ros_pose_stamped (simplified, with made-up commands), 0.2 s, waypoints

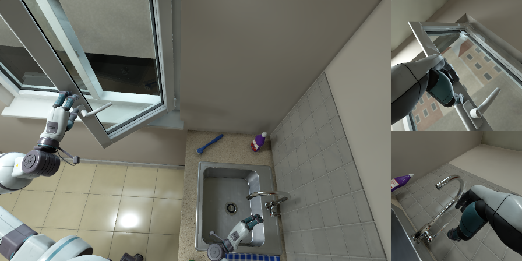R 622 -466 348, 69 -60 -40, 50 -1 87, 70, tips 22 13 154, 30 104 154, 5 103 155. L 574 451 815, 81 40 -43, -45 -6 -89, 42, tips 22 -27 154, 30 -89 155, 6 -89 154. Camera 343 -168 1541, 45 17 -88, 47 -88 7
right_pose: {position: {x: 0.6222, y: -0.4657, z: 0.3480}, orientation: {x: 0.697, y: 0.466, z: 0.143, w: 0.526}}
right_gripper: {position: 0.0699}
right_thumb: {thumb_x: 0.0216, thumb_y: 0.0129, thumb_z: 0.1536}
right_index: {index_x: 0.0301, index_y: 0.1036, index_z: 0.1545}
right_middle: {middle_x: 0.0054, middle_y: 0.1027, middle_z: 0.1547}
left_pose: {position: {x: 0.5736, y: 0.4511, z: 0.8152}, orientation: {x: -0.685, y: 0.497, z: -0.246, w: 0.473}}
left_gripper: {position: 0.0421}
left_thumb: {thumb_x: 0.0216, thumb_y: -0.0266, thumb_z: 0.1537}
left_index: {index_x: 0.0297, index_y: -0.0894, index_z: 0.1546}
left_middle: {middle_x: 0.0056, middle_y: -0.0887, middle_z: 0.1542}

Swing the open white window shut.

right_pose: {position: {x: 0.6223, y: -0.4663, z: 0.3477}, orientation: {x: 0.697, y: 0.465, z: 0.143, w: 0.527}}
right_gripper: {position: 0.0704}
right_thumb: {thumb_x: 0.0218, thumb_y: 0.0130, thumb_z: 0.1537}
right_index: {index_x: 0.0301, index_y: 0.1037, index_z: 0.1544}
right_middle: {middle_x: 0.0054, middle_y: 0.1028, middle_z: 0.1546}
left_pose: {position: {x: 0.6038, y: 0.5026, z: 0.8134}, orientation: {x: -0.684, y: 0.465, z: -0.273, w: 0.491}}
left_gripper: {position: 0.0426}
left_thumb: {thumb_x: 0.0218, thumb_y: -0.0266, thumb_z: 0.1537}
left_index: {index_x: 0.0296, index_y: -0.0892, index_z: 0.1551}
left_middle: {middle_x: 0.0056, middle_y: -0.0898, middle_z: 0.1543}
